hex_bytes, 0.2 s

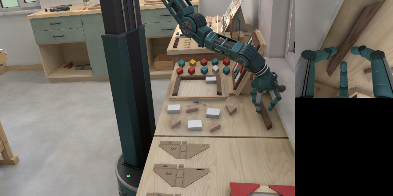R 407 605 1062, 0 100 0, -99 0 14, 40, tips 0 -28 152, 24 14 151, -24 14 151. Base. Camera 635, -5 43 90, 99 11 0

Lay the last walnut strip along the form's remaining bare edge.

7FB80384A800800800B6C8007E381080F80580B7EF80680B800800800
